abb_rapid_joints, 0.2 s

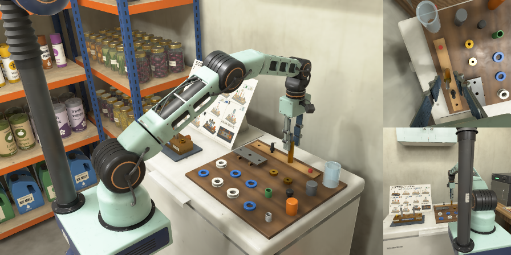R joints 5 58 14 52 -12 71 -84, 692 8 105, 0 0 -100, -100 0 0, 40. Torso joints 379. Base. Camera -235 -722 784, 50 73 -46, 81 -59 -7
MoveAbsJ [5.3,58.1,13.9,51.9,-12.4,71.4,-83.9], vmax, fine, tool0;
g_MoveTo 39.9;
Set_torso [379.1];
Set_base [0.0,0.0,0.0];

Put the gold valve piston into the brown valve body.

g_MoveTo 0.0;
Set_base [0.0,0.2,0.0];
